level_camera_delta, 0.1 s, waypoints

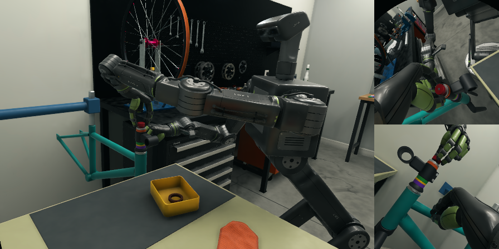R -156 397 984, -61 69 -38, -60 -72 -36, 0, tips 14 41 124, 21 51 126, 4 50 125, -12 51 122, -28 53 109. L -155 267 897, -1 100 0, -67 -1 -74, 32, tips 16 -24 124, 24 -71 125, 6 -71 126, -10 -41 63, -22 -40 57. Base. Camera 414, 2 28 96, 100 -6 0

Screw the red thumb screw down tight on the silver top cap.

R500500500500500499500t500502499i499497499m500499500r500500500l500501500 L502501498500426500501t500500500i500500500m501500500r500500503l500500502 B500500500
